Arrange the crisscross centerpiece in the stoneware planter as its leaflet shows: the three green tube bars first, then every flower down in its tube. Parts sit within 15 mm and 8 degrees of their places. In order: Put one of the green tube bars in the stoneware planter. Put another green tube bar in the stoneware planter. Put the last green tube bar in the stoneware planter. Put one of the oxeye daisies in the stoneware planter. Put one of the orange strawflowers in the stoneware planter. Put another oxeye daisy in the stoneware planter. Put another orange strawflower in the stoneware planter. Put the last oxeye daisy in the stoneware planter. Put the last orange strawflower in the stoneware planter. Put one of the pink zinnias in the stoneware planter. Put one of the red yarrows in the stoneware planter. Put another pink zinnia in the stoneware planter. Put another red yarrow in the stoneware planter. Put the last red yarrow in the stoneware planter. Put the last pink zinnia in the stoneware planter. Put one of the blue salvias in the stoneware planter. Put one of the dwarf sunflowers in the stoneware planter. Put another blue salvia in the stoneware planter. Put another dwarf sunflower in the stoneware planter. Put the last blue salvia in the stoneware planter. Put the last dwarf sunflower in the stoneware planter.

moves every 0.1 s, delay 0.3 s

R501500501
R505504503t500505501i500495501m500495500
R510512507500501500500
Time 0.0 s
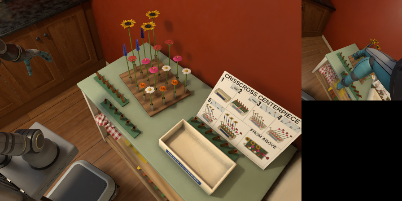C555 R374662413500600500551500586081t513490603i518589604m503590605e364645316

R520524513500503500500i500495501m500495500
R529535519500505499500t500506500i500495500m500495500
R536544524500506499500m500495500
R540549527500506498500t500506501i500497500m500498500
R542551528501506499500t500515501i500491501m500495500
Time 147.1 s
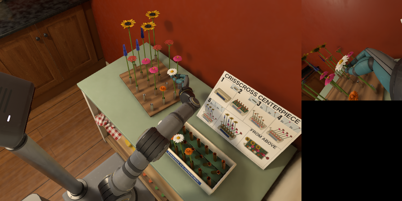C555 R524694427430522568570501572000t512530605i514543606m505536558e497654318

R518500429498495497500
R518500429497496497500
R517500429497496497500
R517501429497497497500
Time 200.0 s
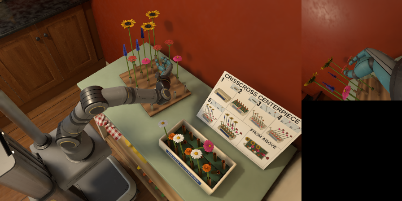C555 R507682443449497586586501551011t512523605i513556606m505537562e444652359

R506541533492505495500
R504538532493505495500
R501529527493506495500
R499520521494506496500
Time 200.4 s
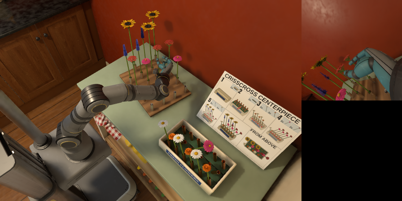C555 R508686449454504589589500546011t512522605i513556606m505537562e446653362

R498511513496505497500
hold
hold
hold
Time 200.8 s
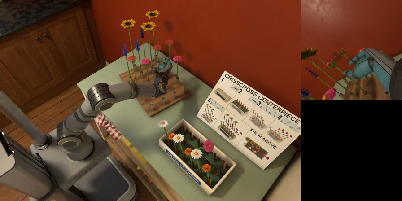C555 R509699460460514591591498540011t512522605i513556606m505537562e449657367

hold
R498500507
R496501514
R493502521
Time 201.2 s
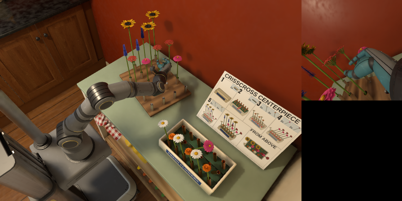C555 R509700462463516591592498538011t512522605i513556606m505537562e449657367

R492503523
R492503522
R493503519
R495502513
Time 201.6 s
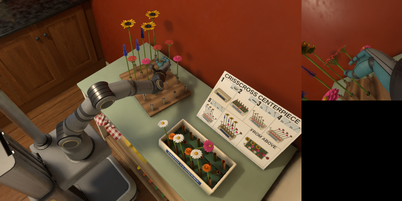C555 R508701466463516591592498538011t512522605i513556606m505537562e449657369

R497501507
hold
Rt500504500i500496500
Rt500506500i500494500
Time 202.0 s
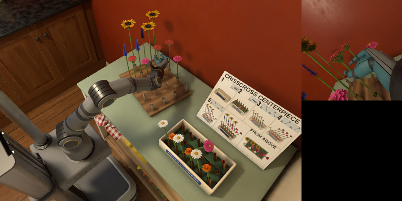C555 R506701471463516591592498538011t512522605i513556606m505537562e449659371

Rt500506500i500494500
Rt500505500i501493500
Rt500502499i500497499
Rt501505498i501494498m500500499
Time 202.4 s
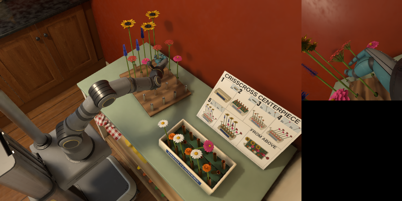C555 R505702472463516591592498538005t512526605i513552606m505537562e449659372

R501499500t500502500i500497500m500500501
R500495500t500500501
R500491501t500502500i500498499m500500499
R499487501m500500497
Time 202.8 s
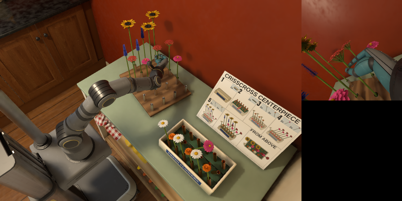C555 R505702472463516591592498538000t513531604i514547605m505537562e449659372

R499486501t501506498i501495498
Rm500500497
R500494500
Rm500500498
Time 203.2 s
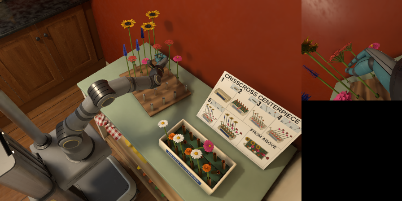C555 R505699472463516591592498538000t513531605i514546605m505537561e449658372

Rt500504499
hold
hold
R500489501
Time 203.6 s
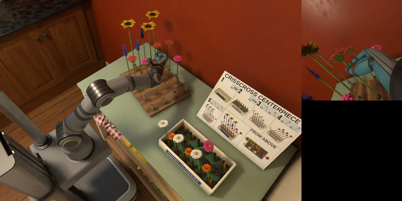C555 R505697472463516591592498538000t513531604i514546605m505537558e448657371

R499478502
R498464504
R497458504
R499463501500502500500
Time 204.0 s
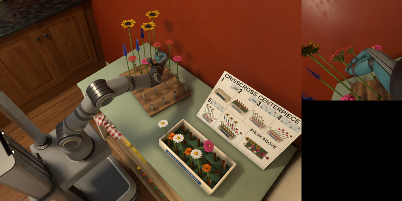C555 R505696473463516591592498538000t513531604i514545605m505537558e448657371

R502471495501504501500
R511480482501507502500
R520485468502509502500
R530487453502511502500
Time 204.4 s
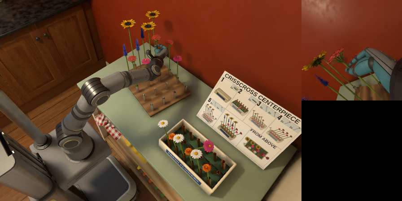C555 R504685474463516591593498538000t513531604i514545605m505537558e444654370

R536489444502511502500
R539491439502511502500
R540492437502510503500
R541493436502510502500
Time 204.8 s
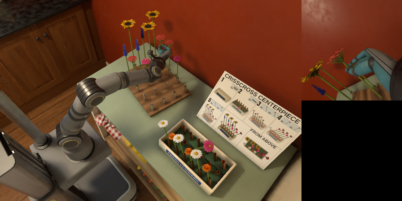C555 R511679464472514595596499528000t513531604i514545605m505537558e441651367

R541494436502509502500
R541495436502509502500
R540495436501509502500
R539495436501509502500
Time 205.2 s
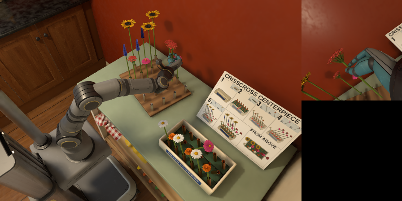C555 R524677444483511598599501517000t513531604i514545605m505537558e439649361

R538496435501510502500
R536497434502511502500
R535498434502512503500
R533499433502512503500
